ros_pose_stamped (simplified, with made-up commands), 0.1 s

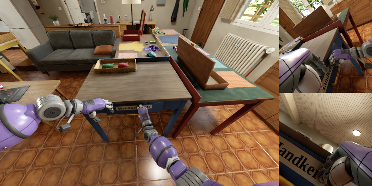R 582 -40 739, 83 15 -54, 53 9 84, 0, tips 15 41 124, 24 50 125, 6 48 124, -10 41 60. L 440 151 903, 10 -14 -98, -56 81 -18, 60, tips 15 -9 125, 21 -84 125, 4 -84 125, -13 -85 122. Base. Head -5 45. Camera 162 -7 1330, 70 -6 -71, -9 -100 0
right_pose: {position: {x: 0.5823, y: -0.0397, z: 0.7386}, orientation: {x: 0.565, y: 0.672, z: 0.368, w: 0.307}}
right_gripper: {position: 0.0000}
right_thumb: {thumb_x: 0.0154, thumb_y: 0.0410, thumb_z: 0.1238}
right_index: {index_x: 0.0236, index_y: 0.0501, index_z: 0.1253}
right_middle: {middle_x: 0.0056, middle_y: 0.0479, middle_z: 0.1236}
right_ring: {ring_x: -0.0099, ring_y: 0.0414, ring_z: 0.0601}
left_pose: {position: {x: 0.4398, y: 0.1507, z: 0.9031}, orientation: {x: -0.299, y: 0.950, z: -0.084, w: 0.026}}
left_gripper: {position: 0.0601}
left_thumb: {thumb_x: 0.0153, thumb_y: -0.0093, thumb_z: 0.1246}
left_index: {index_x: 0.0210, index_y: -0.0845, index_z: 0.1254}
left_middle: {middle_x: 0.0036, middle_y: -0.0844, middle_z: 0.1250}
left_ring: {ring_x: -0.0127, ring_y: -0.0848, ring_z: 0.1218}
base: {forward: 0.0000, left: 0.0000, turn_left: 0.000}
head: {pan: -0.087, tilt: 0.786}

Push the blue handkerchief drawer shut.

right_pose: {position: {x: 0.5854, y: -0.0400, z: 0.7385}, orientation: {x: 0.565, y: 0.673, z: 0.367, w: 0.306}}
right_thumb: {thumb_x: 0.0162, thumb_y: 0.0444, thumb_z: 0.1229}
right_index: {index_x: 0.0239, index_y: 0.0486, index_z: 0.1244}
right_middle: {middle_x: 0.0059, middle_y: 0.0499, middle_z: 0.1250}
right_ring: {ring_x: -0.0099, ring_y: 0.0418, ring_z: 0.0604}
left_pose: {position: {x: 0.4402, y: 0.1508, z: 0.9028}, orientation: {x: -0.299, y: 0.950, z: -0.084, w: 0.026}}
left_thumb: {thumb_x: 0.0154, thumb_y: -0.0094, thumb_z: 0.1246}
left_index: {index_x: 0.0210, index_y: -0.0847, index_z: 0.1254}
left_middle: {middle_x: 0.0037, middle_y: -0.0837, middle_z: 0.1257}
left_ring: {ring_x: -0.0127, ring_y: -0.0850, ring_z: 0.1218}
head: {pan: -0.087, tilt: 0.789}
